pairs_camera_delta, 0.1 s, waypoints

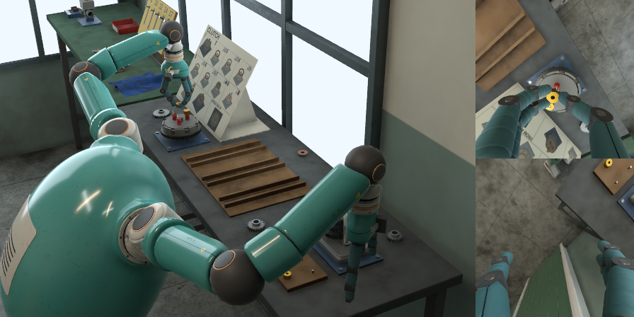R 234 216 1336, 4 87 50, 37 -47 80, 126, tips 0 -75 146, 12 74 147, -12 74 147. L -194 -183 2233, 4 88 48, -97 -9 23, 10, tips 0 14 145, 12 -13 146, -12 -14 146. Base. Camera 1070, -4 -87 -49

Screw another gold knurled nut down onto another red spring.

R: position x=+0 y=+0 z=+0 | L: position x=-10 y=-9 z=+18 rotation rx=+0.6 ry=+1.6 rz=+0.9 grip=-10 thumb thumb_x=+0 thumb_y=-5 thumb_z=-2 index index_x=+0 index_y=+5 index_z=-2 middle middle_x=+0 middle_y=+6 middle_z=-2 | base forward=+0 left=+0 turn_left=+0.0
